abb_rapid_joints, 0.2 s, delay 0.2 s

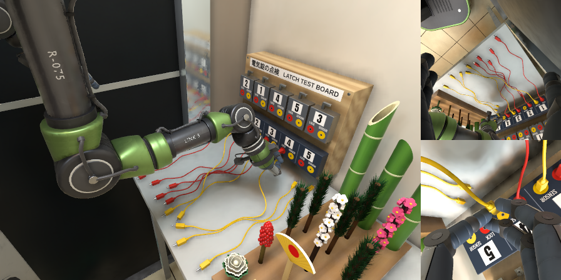R joints 60 -10 104 -29 -71 -42, 279 -640 900, 46 -60 -66, 87 16 47, 0, tips 0 -7 143, 12 13 146, -12 -2 143. L joints -60 -2 140 -25 -94 -144, 309 -92 1113, 8 -21 -97, 96 -26 14, 126, tips 0 75 145, 12 -74 147, -12 -74 147. Torso joints 727. Base. Camera -282 -404 1370, 83 -4 -56, -5 -100 0
T_ROB_R: MoveAbsJ [60.1,-10.1,104.1,-29.1,-71.0,-41.9], vmax, fine, tool0;
T_ROB_R: g_MoveTo 0.0;
T_ROB_R: Set_thumb [0.0,-7.5,143.1];
T_ROB_R: Set_index [11.5,12.8,146.2];
T_ROB_R: Set_middle [-11.5,-2.4,142.8];
T_ROB_L: MoveAbsJ [-59.8,-1.9,139.7,-24.6,-93.8,-144.1], vmax, fine, tool0;
T_ROB_L: g_MoveTo 126.1;
T_ROB_L: Set_thumb [0.0,75.2,145.4];
T_ROB_L: Set_index [11.5,-74.1,146.5];
T_ROB_L: Set_middle [-11.5,-74.1,146.5];
Set_torso [727.2];
Set_base [0.0,0.0,0.0];

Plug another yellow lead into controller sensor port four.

T_ROB_R: MoveAbsJ [61.0,-8.0,102.5,-28.1,-71.0,-44.3], vmax, fine, tool0;
T_ROB_R: Set_thumb [0.0,1.7,138.9];
T_ROB_R: Set_index [11.5,-3.6,139.0];
T_ROB_R: Set_middle [-11.5,-6.7,140.2];
Set_base [0.1,0.0,0.0];
